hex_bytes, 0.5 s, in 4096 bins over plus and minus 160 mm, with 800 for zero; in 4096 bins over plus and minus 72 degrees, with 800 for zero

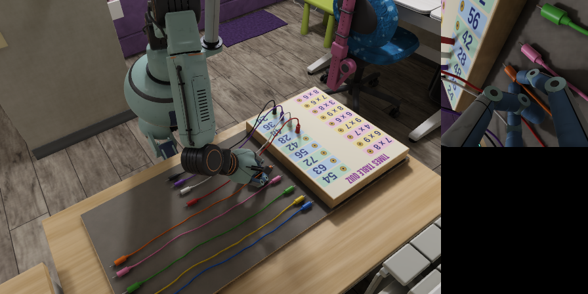R 71 753 625, 60 68 41, -57 73 -38, 19, tips 0 28 102, 11 6 146, -10 6 147. Base. Camera 780, -5 72 69, 100 7 0

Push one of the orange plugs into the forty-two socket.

80383783E800800800DA88008008007EA83C81F80884180E800800800
